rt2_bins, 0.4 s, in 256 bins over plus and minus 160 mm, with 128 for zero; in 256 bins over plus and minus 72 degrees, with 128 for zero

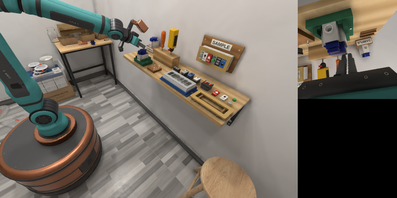R 748 60 955, 80 22 -56, -26 96 0, 6. Base. Camera 421 -776 1290, 31 67 -67, 92 -39 4

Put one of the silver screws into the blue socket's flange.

0 129 128 130 128 128 128 242 128 128 128
